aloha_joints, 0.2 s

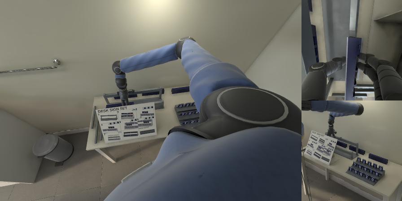R joints 72 47 -95 98 -71 -14 -10, 713 -289 127, -1 4 -100, -85 52 3, 27, tips 0 -24 175, 15 25 178, -15 25 178. Torso joints 885. Base. Head -41 52. Camera 115 -57 954, 46 -40 -79, -65 -76 0
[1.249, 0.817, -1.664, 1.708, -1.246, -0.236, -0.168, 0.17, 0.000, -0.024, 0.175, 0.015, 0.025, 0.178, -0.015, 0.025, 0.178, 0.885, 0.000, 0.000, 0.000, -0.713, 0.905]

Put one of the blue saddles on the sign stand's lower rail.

[1.249, 0.819, -1.663, 1.709, -1.244, -0.235, -0.169, 0.08, 0.000, 0.008, 0.160, 0.015, -0.003, 0.167, -0.015, -0.002, 0.167, 0.885, 0.000, 0.000, 0.000, -0.710, 0.905]
